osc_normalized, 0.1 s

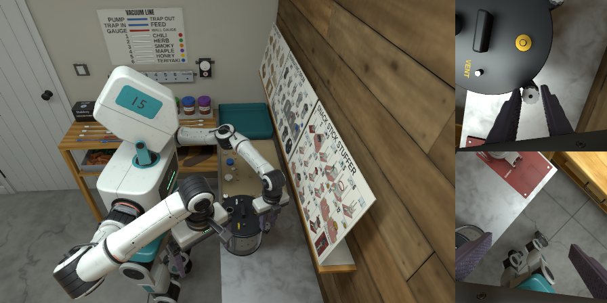R 359 -338 1294, 0 0 -100, -72 -70 0, 128. L 535 -49 1056, 0 0 -100, 84 55 0, 33. Base. Camera 481 -702 1997, -11 75 -66, 99 15 -1

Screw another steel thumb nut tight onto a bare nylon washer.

[0.000, 0.000, 0.000, 0.000, 0.000, 0.000, -1.00, 0.000, 0.000, 0.000, 0.000, 0.000, 0.308, 0.49, 0.000, 0.000, 0.000]
